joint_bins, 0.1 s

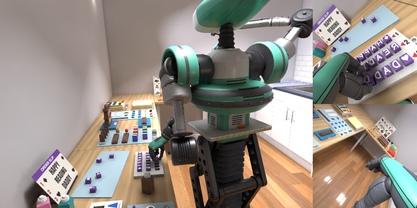R joints -3 125 28 121 105 -62 47, 413 -241 526, 0 0 -100, 100 0 0, 96, tips 15 -12 123, 21 106 124, 4 106 125, -13 107 122, -28 104 102. L joints -32 7 -16 124 -40 -93 92, 230 246 51, 0 0 -100, -23 -97 0, 10, tips 15 -29 124, 16 -63 126, 7 -45 63, -10 -43 56, -22 -41 51. Torso joints 454. Base. Camera -696 509 606, 93 -28 -25, -30 -95 -5

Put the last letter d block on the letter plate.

128 128 128 128 128 128 128 255 128 128 128 128 128 128 128 128 128 128 128 128 128 128 128 129 131 127 127 130 128 131 0 128 128 128 128 128 128 128 128 128 128 128 128 128 128 128 127 128 128 128
